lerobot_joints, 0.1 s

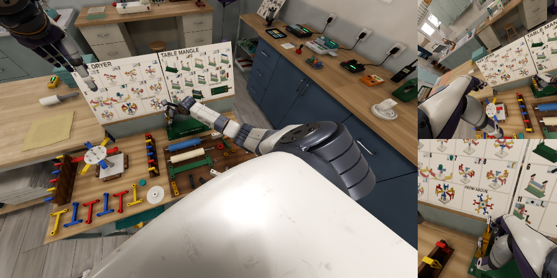R joints 29 24 -28 73 30 -44 49, 689 -202 153, 19 49 -85, 94 -35 0, 49, tips 15 4 125, 15 89 125, 6 45 62, -10 42 56, -22 42 51. L joints 105 18 -78 94 69 -96 73, 564 -5 568, 0 0 -100, -100 0 0, 96, tips 15 12 123, 21 -106 124, 4 -106 125, -13 -107 122, -28 -104 102. Torso joints 910. Base. Head -39 57. Camera 105 -44 782, 42 -34 -84, -63 -78 0
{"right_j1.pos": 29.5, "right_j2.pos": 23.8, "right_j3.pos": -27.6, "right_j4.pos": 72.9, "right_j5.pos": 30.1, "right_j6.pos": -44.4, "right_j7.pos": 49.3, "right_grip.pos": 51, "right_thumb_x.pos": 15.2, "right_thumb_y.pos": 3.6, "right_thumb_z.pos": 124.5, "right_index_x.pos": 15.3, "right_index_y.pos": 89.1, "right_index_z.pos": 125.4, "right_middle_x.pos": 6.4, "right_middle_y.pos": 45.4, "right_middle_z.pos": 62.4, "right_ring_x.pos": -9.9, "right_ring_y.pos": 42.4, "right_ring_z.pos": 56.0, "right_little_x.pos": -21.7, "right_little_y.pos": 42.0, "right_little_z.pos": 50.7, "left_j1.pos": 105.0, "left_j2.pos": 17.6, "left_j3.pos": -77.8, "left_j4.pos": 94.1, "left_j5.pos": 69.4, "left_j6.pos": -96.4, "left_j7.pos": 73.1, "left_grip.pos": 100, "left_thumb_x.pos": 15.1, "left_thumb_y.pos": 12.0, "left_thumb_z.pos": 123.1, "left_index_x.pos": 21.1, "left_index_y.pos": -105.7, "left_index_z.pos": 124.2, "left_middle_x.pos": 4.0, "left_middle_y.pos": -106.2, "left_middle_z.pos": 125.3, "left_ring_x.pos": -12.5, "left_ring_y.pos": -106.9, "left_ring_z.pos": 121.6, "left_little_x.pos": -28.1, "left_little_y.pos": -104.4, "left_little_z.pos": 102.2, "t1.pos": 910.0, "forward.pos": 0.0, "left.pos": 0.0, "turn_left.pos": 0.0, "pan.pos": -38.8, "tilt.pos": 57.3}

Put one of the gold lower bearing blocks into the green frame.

{"right_j1.pos": 28.9, "right_j2.pos": 21.8, "right_j3.pos": -28.2, "right_j4.pos": 66.5, "right_j5.pos": 30.2, "right_j6.pos": -38.4, "right_j7.pos": 47.0, "right_grip.pos": 35, "right_thumb_x.pos": 16.2, "right_thumb_y.pos": 21.0, "right_thumb_z.pos": 124.3, "right_index_x.pos": 16.2, "right_index_y.pos": 73.0, "right_index_z.pos": 125.2, "right_middle_x.pos": 6.4, "right_middle_y.pos": 44.6, "right_middle_z.pos": 63.1, "right_ring_x.pos": -10.0, "right_ring_y.pos": 42.6, "right_ring_z.pos": 55.9, "right_little_x.pos": -21.4, "right_little_y.pos": 42.0, "right_little_z.pos": 50.6, "left_j1.pos": 105.1, "left_j2.pos": 17.7, "left_j3.pos": -77.8, "left_j4.pos": 94.2, "left_j5.pos": 69.5, "left_j6.pos": -96.4, "left_j7.pos": 73.1, "left_grip.pos": 100, "left_thumb_x.pos": 15.1, "left_thumb_y.pos": 12.0, "left_thumb_z.pos": 123.1, "left_index_x.pos": 21.1, "left_index_y.pos": -105.7, "left_index_z.pos": 124.2, "left_middle_x.pos": 4.0, "left_middle_y.pos": -106.2, "left_middle_z.pos": 125.3, "left_ring_x.pos": -12.5, "left_ring_y.pos": -106.9, "left_ring_z.pos": 121.6, "left_little_x.pos": -28.1, "left_little_y.pos": -104.4, "left_little_z.pos": 102.2, "t1.pos": 910.0, "forward.pos": 0.0, "left.pos": -0.2, "turn_left.pos": 0.0, "pan.pos": -38.8, "tilt.pos": 57.2}
